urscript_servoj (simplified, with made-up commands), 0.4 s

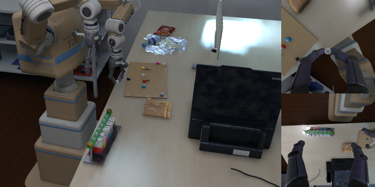R joints 153 36 -112 125 -75 49 86, 280 -249 385, 0 0 -100, 0 100 0, 126, tips 0 -74 146, 0 74 147. L joints 101 -6 -107 103 -70 6 -102, 292 33 132, 0 1 -100, -51 -86 0, 14, tips 0 15 146, 0 -16 147. Torso joints 499. Base. Camera 789 -1491 1094, -20 81 -55, 97 25 2
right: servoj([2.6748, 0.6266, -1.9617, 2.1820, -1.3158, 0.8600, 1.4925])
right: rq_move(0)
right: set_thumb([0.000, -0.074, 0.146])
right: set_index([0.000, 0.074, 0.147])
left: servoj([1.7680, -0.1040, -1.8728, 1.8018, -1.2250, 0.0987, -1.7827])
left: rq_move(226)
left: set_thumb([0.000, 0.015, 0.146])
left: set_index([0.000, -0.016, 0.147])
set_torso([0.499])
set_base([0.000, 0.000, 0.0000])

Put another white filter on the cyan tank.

left: servoj([1.7737, -0.1332, -1.8676, 1.7679, -1.2203, 0.1095, -1.8184])
left: rq_move(255)
left: set_thumb([0.000, 0.010, 0.144])
left: set_index([0.000, -0.009, 0.145])
